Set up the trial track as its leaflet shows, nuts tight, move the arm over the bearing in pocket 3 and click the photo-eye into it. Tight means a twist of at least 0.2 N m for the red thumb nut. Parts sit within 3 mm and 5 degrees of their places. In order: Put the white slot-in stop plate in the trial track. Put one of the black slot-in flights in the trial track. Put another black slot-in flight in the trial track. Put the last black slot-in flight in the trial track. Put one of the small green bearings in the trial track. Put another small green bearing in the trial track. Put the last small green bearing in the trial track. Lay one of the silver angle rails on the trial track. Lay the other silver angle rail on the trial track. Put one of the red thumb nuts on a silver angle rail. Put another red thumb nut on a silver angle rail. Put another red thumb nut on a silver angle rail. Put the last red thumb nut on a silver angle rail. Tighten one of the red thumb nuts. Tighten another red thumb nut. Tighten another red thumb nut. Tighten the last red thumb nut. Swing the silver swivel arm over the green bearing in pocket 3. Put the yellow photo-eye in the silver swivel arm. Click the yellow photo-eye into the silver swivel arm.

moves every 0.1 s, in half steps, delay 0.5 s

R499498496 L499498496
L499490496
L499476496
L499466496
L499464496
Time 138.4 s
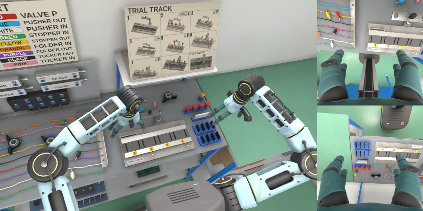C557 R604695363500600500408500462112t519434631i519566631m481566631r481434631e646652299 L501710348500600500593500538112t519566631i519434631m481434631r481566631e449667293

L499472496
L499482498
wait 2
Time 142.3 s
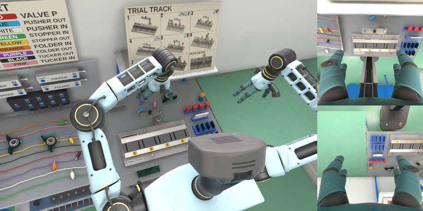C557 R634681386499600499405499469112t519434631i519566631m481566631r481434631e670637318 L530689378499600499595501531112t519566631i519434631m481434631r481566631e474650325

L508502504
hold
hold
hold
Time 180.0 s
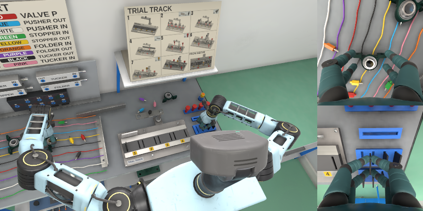C557 R600762384500600500595500531000t519494630i519507630m481507631r481494630e663693343 L405764349484598487436500577063t519540631i519460631m481460631r481540631e437676292

R367500449
R367498449
R368498451
R368498451
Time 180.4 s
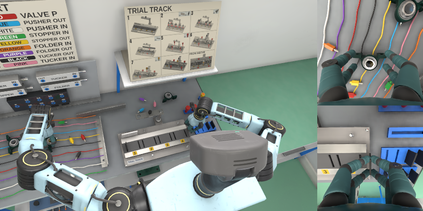C557 R579761377501600500595499531000t519494630i519507630m481507631r481494630e651703350 L405764350484598487436500577063t519540631i519460631m481460631r481540631e437676292

R368498451
R367500449
R370498451
R374500451
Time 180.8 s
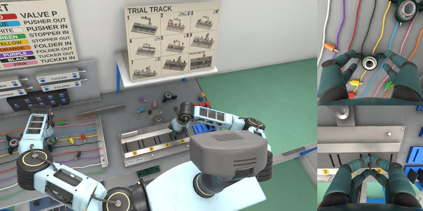C557 R557762369501600500595499531000t519494630i519507630m481507631r481494630e633710355 L405764350484598487436500577063t519540631i519460631m481460631r481540631e437676292

R391498458
R413498466
R446498478
hold
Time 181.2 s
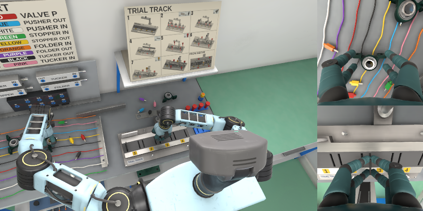C557 R536762361501600500595499531000t519494630i519507630m481507631r481494630e612714356 L405764349484598487436500577063t519540631i519460631m481460631r481540631e437676292

hold
hold
hold
hold
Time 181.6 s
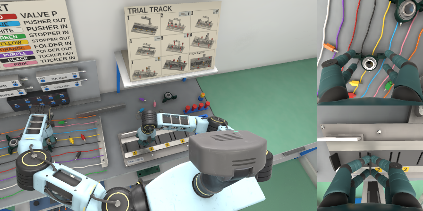C557 R521762355501600500595499531000t519494630i519507630m481507631r481494630e596713354 L405764349484598487436500577063t519540631i519460631m481460631r481540631e437676292

R495502497
R490504495501500497500
R490506495501498496500
R495508497
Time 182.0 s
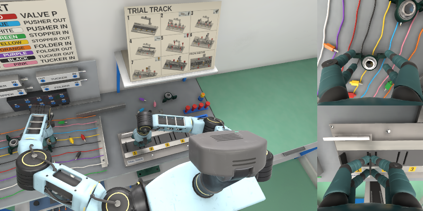C557 R519762355500600500595500531000t519494630i519507630m481507631r481494630e596713354 L405764350484598487436500577063t519540631i519460631m481460631r481540631e437676292

R499510498
R502514499
R502516499
R502514499t500523485i500463470
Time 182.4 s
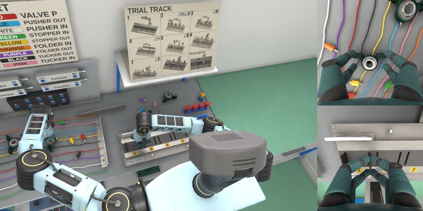C557 R518762354501600501595499531000t519494630i519507630m481507631r481494630e594713354 L405764349484598487436500577063t519540631i519460631m481460631r481540631e437676292

R501514497
hold
hold
hold
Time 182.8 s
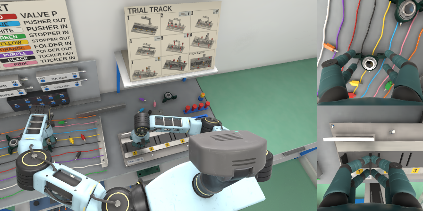C557 R517764354502600500595498532000t519494630i519507630m481507631r481494630e593713353 L405764349484598487436500577063t519540631i519460631m481460631r481540631e437676292

hold
Rt500512494i500479488m500478488r500521488
Rt500501500i500501500m500500499r500501500
Rt500498500i500502500m500502500r500498500
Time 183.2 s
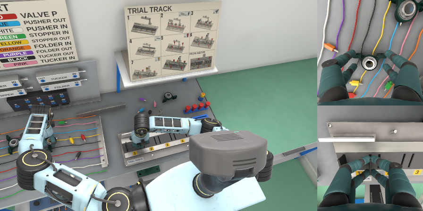C557 R517766354503600501595497532000t519494630i519507630m481507631r481494630e593713353 L405764350484598487436500577063t519540631i519460631m481460631r481540631e437676292

Rt500496500i500504500m500504500r500496500
hold
hold
Rt500498500m500502500r500497500
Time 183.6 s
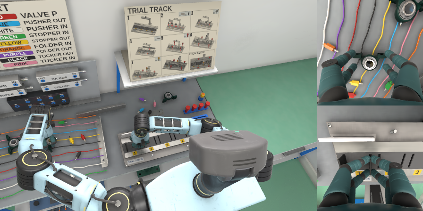C557 R517766354502600501595497532000t519493630i519508631m481508631r481493631e593713353 L405764349484598487436500577063t519540631i519460631m481460631r481540631e437676292

Rt500498501i500502500m500502500
Rt500497501
Rr500498500
Rm500501500
hold
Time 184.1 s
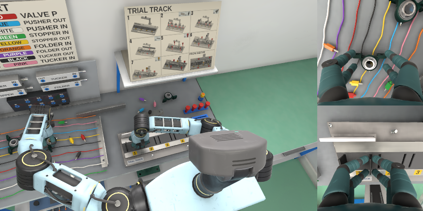C557 R517766354502600501595498532008t519488630i519513631m481513631r481488631e593713353 L405764349484598487436500577063t519540631i519460631m481460631r481540631e437676292

hold
hold
hold
R504498501
Re500504494
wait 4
R504484499
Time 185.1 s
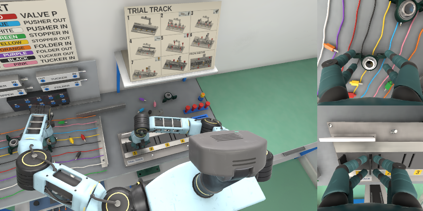C557 R517766354502600501595498532011t519486631i519514631m481514631r481486631e593713353 L405764349484598487436500577063t519540631i519460631m481460631r481540631e437676292

R504464499
R509432501e502472525
R521412506e511456539
R557426519e549450551
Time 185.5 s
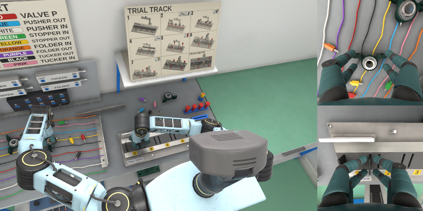C557 R517766354502600501595498532011t519486631i519514631m481514631r481486631e593714352 L405764349484598487436500577063t519540631i519460631m481460631r481540631e437676292

R597456531500502500500e589462546
R625486541
R641504544
R646512546
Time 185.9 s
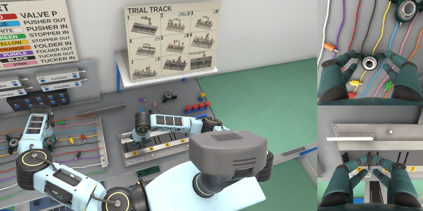C557 R518757355502600501595498532011t519486631i519514631m481514631r481486631e594711355 L405764349484598487436500577063t519540631i519460631m481460631r481540631e437676292

R646514546497500499500
R644514547
R644516547
R644516547500500500500
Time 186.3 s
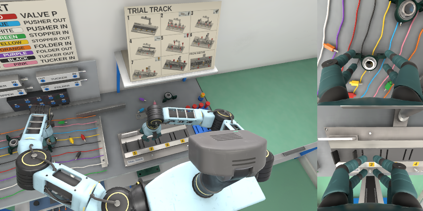C557 R537753362501600501595499531011t519486631i519514631m481514631r481486631e610706361 L405764350484598487436500577063t519540631i519460631m481460631r481540631e437676292

R644516547
R644516547e613466448
R644516547500500500500e602462445
R644516547
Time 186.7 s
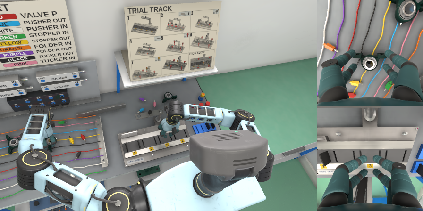C557 R560755370501600500595499531011t519486631i519514631m481514631r481486631e633703360 L405764349484598487436500577063t519540631i519460631m481460631r481540631e437676292

R642514547
R640514548500500500500
R637514545
R621512540500502500500
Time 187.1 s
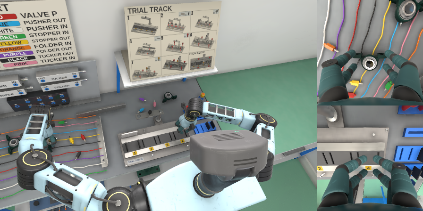C557 R580758377500600501595500531011t519486631i519514631m481514631r481486631e652697352 L405764349484598487436500577063t519540631i519460631m481460631r481540631e437676292

R599510530
R563506519
R533502510500500500500
hold
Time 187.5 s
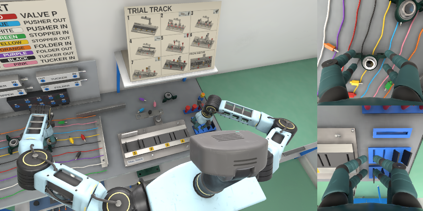C557 R602760385500600500595500531012t519486631i519514631m481514631r481486631e665689343 L405764350484598487436500577063t519540631i519460631m481460631r481540631e437676292

hold
hold
hold
hold
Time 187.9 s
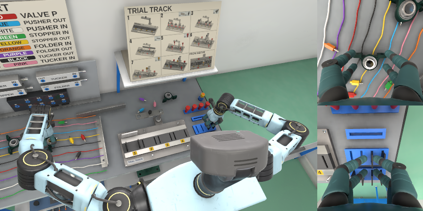C557 R615762389499600500595501531012t519486631i519514631m481514631r481486631e669684339 L405764350484598487436500577063t519540631i519460631m481460631r481540631e437676292

hold
R499500496
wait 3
R499510498
R499522498
R499532498
